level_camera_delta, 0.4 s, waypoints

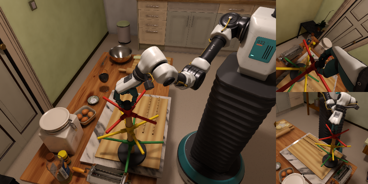R -60 535 503, 1 100 -1, -100 1 1, 23, tips 14 27 124, 24 65 126, 6 65 125, -10 41 57, -21 40 53. Base. Camera 1712, -2 69 73, 100 3 0

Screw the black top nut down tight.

R500500500502580500486t504513497i498491498m500495498r499501499l500501498 B500500500
